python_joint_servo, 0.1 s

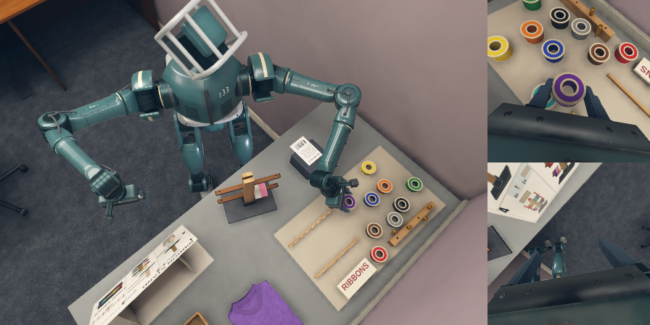R joints 127 60 -111 101 -71 98 -141, 433 -319 222, 0 0 -100, 0 -100 0, 110. L joints 105 57 -120 96 -122 85 107, 525 454 78, 24 59 -77, 90 -43 -4, 57. Torso joints 411. Base. Camera 821 12 1274, -41 7 -91, 19 98 -1
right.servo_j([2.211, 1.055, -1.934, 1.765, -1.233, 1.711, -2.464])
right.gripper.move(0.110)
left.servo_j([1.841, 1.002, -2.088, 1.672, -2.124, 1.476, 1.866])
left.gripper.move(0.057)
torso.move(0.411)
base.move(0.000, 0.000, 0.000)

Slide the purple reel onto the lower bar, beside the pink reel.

left.servo_j([1.845, 0.969, -2.034, 1.619, -1.951, 1.560, 1.858])
left.gripper.move(0.051)
